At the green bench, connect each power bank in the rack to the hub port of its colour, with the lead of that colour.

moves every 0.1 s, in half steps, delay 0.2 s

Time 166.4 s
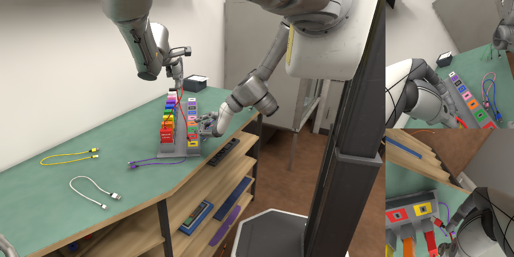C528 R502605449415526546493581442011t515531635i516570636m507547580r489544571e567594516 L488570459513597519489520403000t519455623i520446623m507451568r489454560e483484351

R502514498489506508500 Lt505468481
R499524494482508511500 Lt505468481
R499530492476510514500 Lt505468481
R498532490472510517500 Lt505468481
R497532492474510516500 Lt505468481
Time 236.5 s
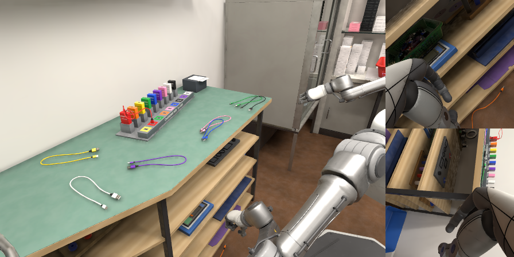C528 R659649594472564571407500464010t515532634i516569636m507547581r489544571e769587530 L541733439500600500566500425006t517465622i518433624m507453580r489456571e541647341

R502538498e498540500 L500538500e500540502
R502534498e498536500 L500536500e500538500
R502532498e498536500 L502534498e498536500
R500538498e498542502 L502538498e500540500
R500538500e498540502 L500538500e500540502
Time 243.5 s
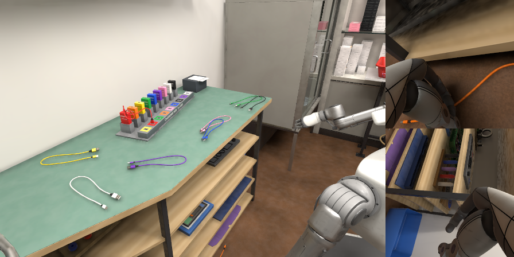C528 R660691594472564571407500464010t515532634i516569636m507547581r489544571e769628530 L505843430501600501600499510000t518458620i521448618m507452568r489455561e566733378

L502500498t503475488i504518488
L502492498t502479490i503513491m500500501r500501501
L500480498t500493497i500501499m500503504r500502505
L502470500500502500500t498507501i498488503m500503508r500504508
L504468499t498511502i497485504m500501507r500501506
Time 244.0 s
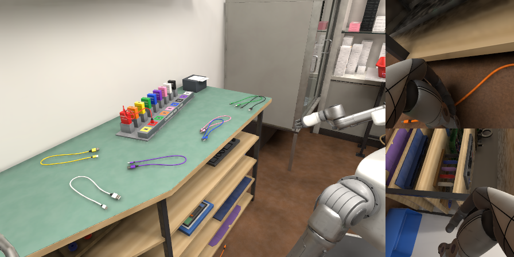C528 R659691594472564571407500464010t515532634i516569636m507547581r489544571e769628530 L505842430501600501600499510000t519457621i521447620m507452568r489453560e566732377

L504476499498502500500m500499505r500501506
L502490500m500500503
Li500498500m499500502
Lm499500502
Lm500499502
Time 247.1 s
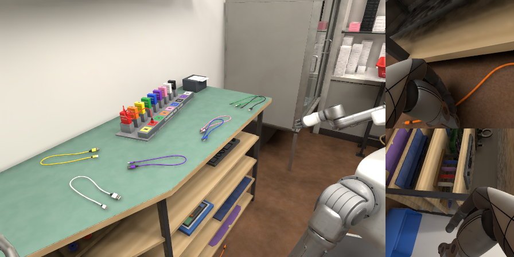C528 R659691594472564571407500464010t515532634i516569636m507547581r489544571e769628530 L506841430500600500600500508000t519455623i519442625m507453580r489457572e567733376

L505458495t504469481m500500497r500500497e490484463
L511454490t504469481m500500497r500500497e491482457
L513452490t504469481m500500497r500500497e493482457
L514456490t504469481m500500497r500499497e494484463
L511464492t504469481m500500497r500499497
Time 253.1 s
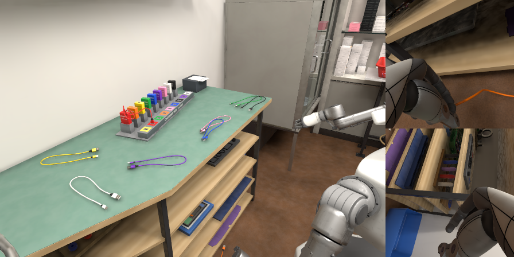C528 R659691594472564571407500464010t515532634i516569636m507547581r489544571e769628530 L520815433501600504600499498000t519454623i520442625m507451567r489453560e564723355

L562444530508516497500t504469481e497486480
L562446534508518497500t504470481
L561446537508518497500t504470481
L559448541508516497500t504469481
L561450549508516497500t504469481e496504511
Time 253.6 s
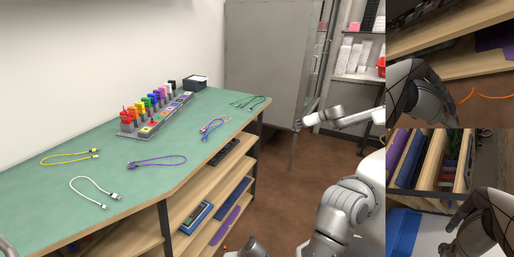C528 R659691594472564572407500464010t515532634i516569636m507547581r489544571e769628530 L537800442504599511598498482000t519454623i520442625m507451567r489453560e563720349

L560454557506516497500t504470481e492510526
L561456563505514495500t504470481e496518535
L560460569507514495500t504470481e501524544
L561462575508514497500t504469481e503528554
L559462577506514499500t504469481e504528562
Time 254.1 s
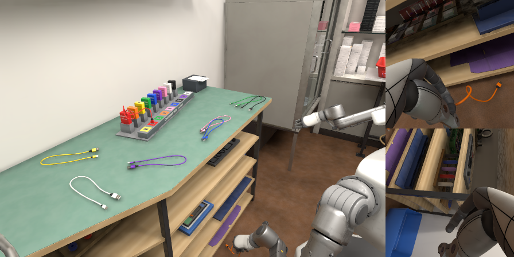C528 R659691594472564572407500464010t515532634i516569636m507547581r489544571e768628530 L554787457509598515595496468000t519454623i520442625m507451567r489453560e563722353

L562462579506514497500t504470481e505528568
L562462579506514497500t504470481e507528570
L560462579506514497500t504470481e508526574
L562460579508514497500t504469481e510522575
L561460577508514497500t504469481e511520577
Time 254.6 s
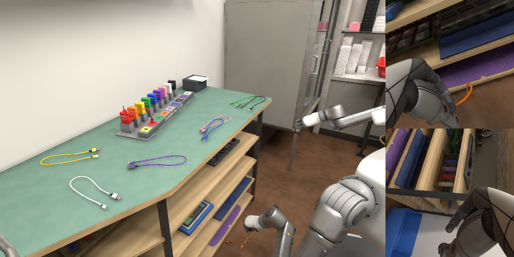C528 R659691594472564571407500464010t515532634i516569636m507547581r489544571e769628530 L571777479513597519590497456000t519454623i519442625m507451567r489453560e565730370

L559462577506514497500t504470481e513516581
L560462579506514497500t504470481e516512583
L562462579508514497500t504470481e518508584
L559462577508514497500t504469481e518506582
L559462577508514497500t504469481e518502584
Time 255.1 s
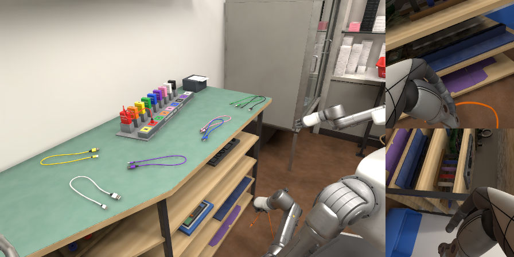C528 R660691594472564571407500464010t515532634i516569636m507547581r489544571e769628530 L589766501518596522583497444000t519454623i519442625m507451567r489453560e569735392

L559462577506514497500t504470481e520498584
L556462572506512497500t504470481e521494580
L551466567506510497500t504470481e520492570
L544472556506510499500t504470481
L536476545506508499500t504470481
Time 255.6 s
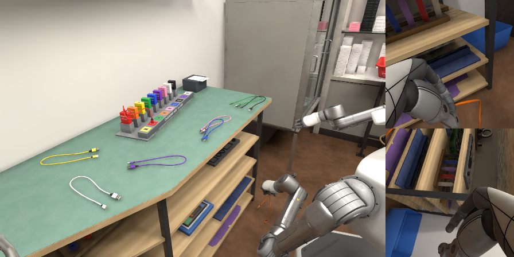C528 R659691594472564571407500464010t515532634i516569636m507547581r489544571e769628530 L605757522523594525575499434000t519454623i520442625m507451567r489453560e574735415

L525482530504506497500t504470481
L515488520t504470481
L508494511502502500500t504470481
Lt504470481
Lt504470481
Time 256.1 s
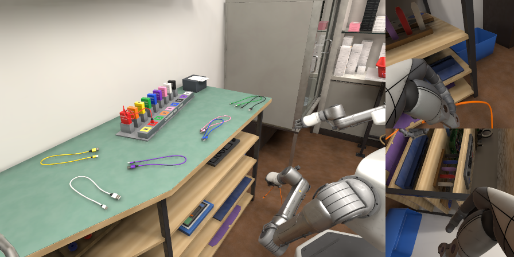C528 R659691594472564571407500464010t515532634i516569636m507547581r489544571e769628530 L613752532526593526571500430000t519454623i520442625m507451567r489453560e578733427

Lt504470481
Lt504470481
Lt504470481
L500496498t504470481
Lt504470481
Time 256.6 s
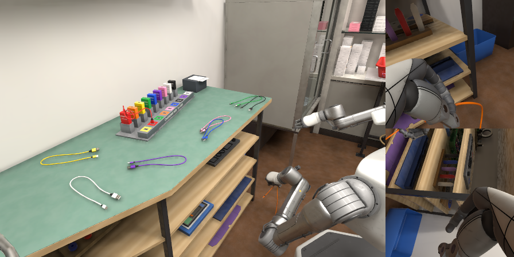C528 R659691594472564571407500464010t515532634i516569636m507547581r489544571e769628530 L613752532525593526571500430000t519454623i520442624m507451567r489453560e579733427

Lt504470481
Lt504470481
Lt504470481
Lt504470481
Lt504470481
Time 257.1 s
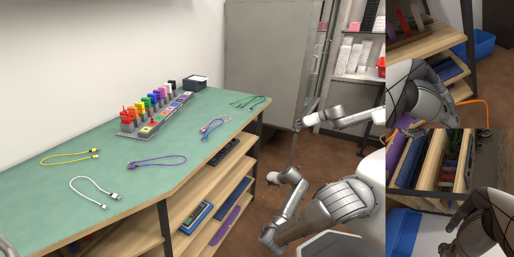C528 R660691594472564571407500464010t515532634i516569636m507547581r489544571e769628530 L613752532525593526571500430000t519454623i520442624m507451567r489453560e578733427

Lt504470481
R500496498 Lt504470481
R500492498e498496502 L498492498t504470481e496492503
R500486498e498490502 L498486498t504470481e496484503
R500480498e496482503 L500480500t504470481e498478502
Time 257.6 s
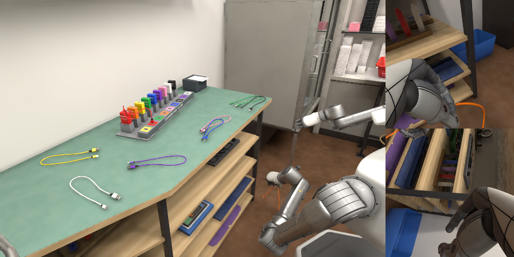C528 R659690594472564571407500464010t515532634i516569636m507547581r489544571e769628530 L613752532525593526571500430000t519454623i520442624m507451567r489453560e578733427

R500474498e496476503 L502474500t504470481e500474502
R500466498e498470502 L500466498t504470481e500468502
R500460498e498466502 L500462498t504470481e500462500
R500456498e496460503 L500456498t504470481e500458502
R500452498e496454501 L500452498t504470481e501458504
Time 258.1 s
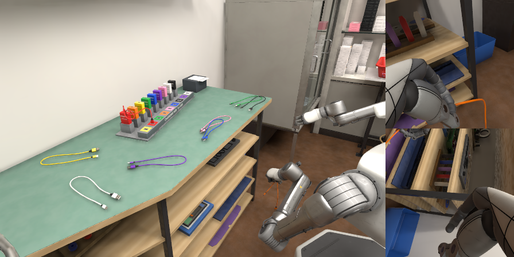C528 R660684594472564571407500464010t515532634i516569636m507547581r489544571e769622530 L613744532525593526571500430000t519454623i520442624m507451567r489453560e578727427

R500448498e496450501 L500448500t504470481e501458504
R500450498e496454501 L500452500t504470481e503458504
R500452498e496458503 L500454498t504470481e500458502
R500458498e496462503 L500458498t504470481e500460500
R500458498e496462503 L498460498t504470481e500460500
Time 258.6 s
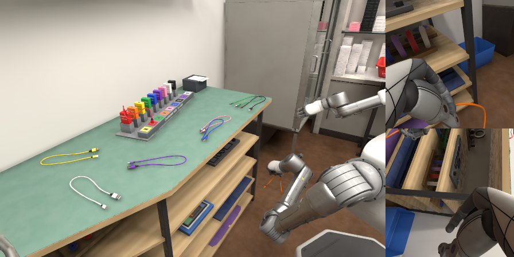C528 R660671594472564571407500464010t515532634i516569636m507547581r489544571e769609529 L613732532526593526571500430000t519454623i520442624m507451567r489453560e578715428

R500458498e496462503 L500460498t504470481e500460502
R500460498e496464503 L500460498t504470481e500460502
R500458498e496462503 L500458500t504470481e500460502
R500458498e496462503 L500460500t504470481e500460502
R500456498e496460503 L500458498t504470481e500460502
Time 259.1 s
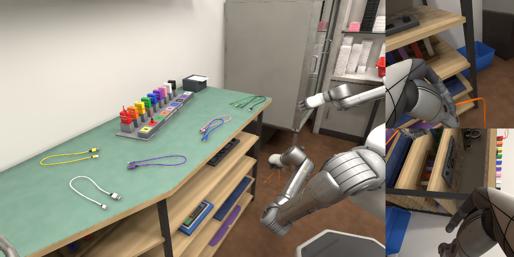C528 R660660594472564571407500464010t515532634i516569636m507547581r489544571e769598529 L613721532525593526571500430000t519454623i520442624m507451567r489453560e578704428

R500458498e496462503 L500458498t504470481e500460500
R500460498e496464503 L500460498t504470481e500458500
R500458498e496460503 L500458498t504470481e500458502
R500456498e496460503 L498456498t504470481e500458502
R500456498e496462503 L498456498t504470481e500458502
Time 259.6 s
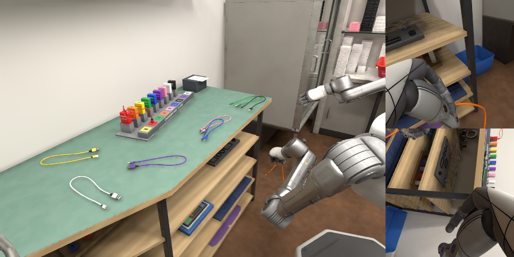C528 R660649595472564571407500464010t515532634i516569636m507547581r489544571e769587529 L613709532525593526571500430000t519454623i520442624m507451567r489453560e578693428

R500460498e496464503 L500460498t504470481e500460500
R500456498e496460503 L500458498t504470481e500460502
R497456496e496458503 L500456498t504470481e500460502
R499458496e496460503 L500458498t504470481e500460502
R500460498e496462503 L500460500t504470481e500460502
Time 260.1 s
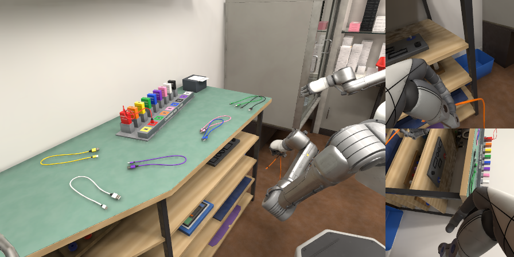C528 R660637595472564571407500464010t515532634i516569636m507547581r489544571e769575529 L613698532525593526571500430000t519454623i520442624m507451567r489453560e578682428

R500458498e496464503 L500460500t504470481e500460502
R500460498e496464503 L500460498t504470481e500460502
R500460498e496464503 L499462496t504470481e500460500
R499458496e496462503 L500458498t504470481e500460502
R499458496e496462503 L500458498t504470481e500460502
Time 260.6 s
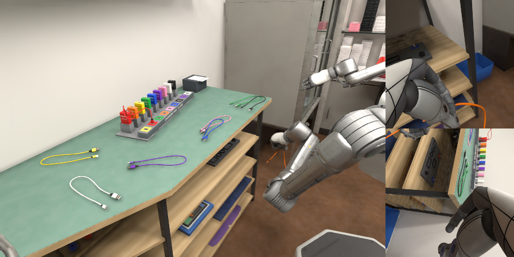C528 R660626595472564571407500464010t515532634i516569636m507547581r489544571e769564529 L613687532525593526571500430000t519454623i520442624m507451567r489453560e578671428

R500458498e496462503 L500458498t504470481e500460502
R500458498e496460503 L500458498t504470481e500460502
R498456498e496460503 L500458498t504470481e500460502
R500458498e496462503 L500460498t504470481e500460502
R499460496e496464503 L500460498t504470481e500460502
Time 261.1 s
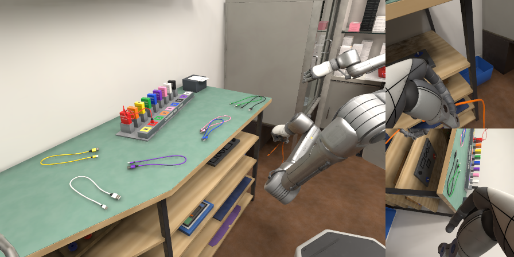C528 R660615595472564572407500464010t515532634i516569636m507547581r489544571e769553529 L613676532525593526571500430000t519454623i520442624m507451567r489453560e578660428

R499460496e496462503 L500460498t504470481e500460502
R499458496e496462503 L500458498t504470481e500458502
R500456498e496460503 L498458498t504470481e500458502
R500458498e496462503 L498458498t504470481e500458502
R498456498e496460503 L500456498t504470481e500458502
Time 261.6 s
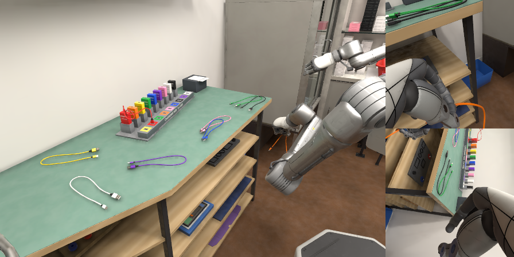C528 R660604595472564571407500464010t515532634i516569636m507547581r489544571e769542529 L613665532525593526571500430000t519454623i520442624m507451567r489453560e578649428

R497458496e496462503 L500458498t504470481e500458502
R499462496e497466505 L500464498t504470481e500460500
R499468496e497472505 L500470498t504470481e500460498
R500474498e497478505 L500476498t504470481e500470500
R500482498 L500482498t504470481e500482502
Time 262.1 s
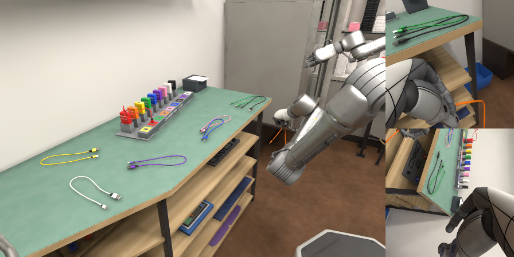C528 R660594595472564571407500464010t515532634i516569636m507547581r489544571e769532529 L613655533525593526571500430000t519454623i520442624m507451567r489453560e578638427

R497488496 L500488498t504470481e498490502
Lt504470481
R499496496 Lt504470481
Lt504470481
Lt504470481
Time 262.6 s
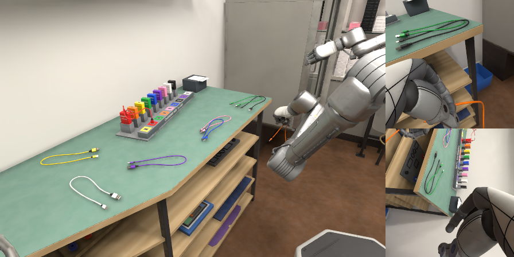C528 R659591595472564571407500464010t515532634i516569636m507547581r489544571e769528530 L613652533525593526571500430000t519454623i520442624m507451567r489453560e578633427

Lt504470481
Lt504470481
R500494498 L500494498t504470481
R500484498e496486503 L500484498t504470481e500486502
R499470496e496474503 L499472496t504470481e500472502
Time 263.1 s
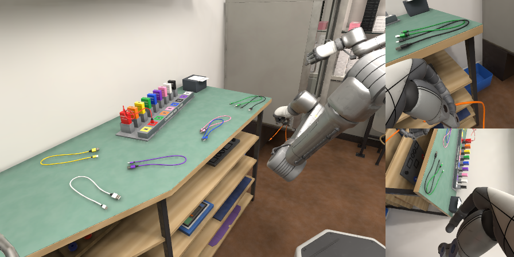C528 R660591595472564571407500464010t515532634i516569636m507547581r489544571e769528530 L613652533525593526571500430000t519454623i520442624m507451567r489453560e578633427

R499460496e496464503 L499460496t504470481e500462502
R499452496e494454503 L499452496t504470481e501458504
R500444498e494448501 L500446498t504470481e501456508
R500452498e494454503 L498452498t504470481e501458506
R499458496e494460503 L498458498t504470481e501458504
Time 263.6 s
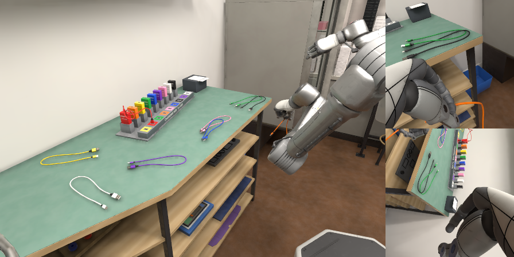C528 R660581595472564572407500464010t515532634i516569636m507547581r489544571e769520529 L613642532526593526571500430000t519454623i520442624m507451567r489453560e578626427

R499458496e496462503 L500458498t504470481e500458502
R500458498e496460503 L500458498t504470481e500458502
R499456496e494460503 L500458498t504470481e500458502
R497456496e496460503 L499458496t504470481e500458502
R499458496e496462503 L499458496t504470481e500458502
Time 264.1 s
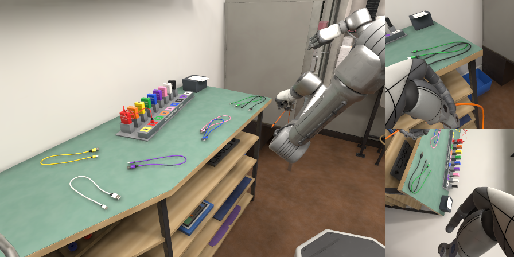C528 R660569595472564571407500464010t515532634i516569636m507547581r489544571e769507529 L613630533525593526571500430000t519454623i520442624m507451567r489453560e578614428

R499456496e496460503 L500456498t504470481e501458504
R500456498e494458503 L500456498t504470481e501458504
R500458498e494460503 L500458498t504470481e499458504
R499460496e496464503 L498460498t504470481e498460502
R499462496e497466505 L498462498t504470481e500460502
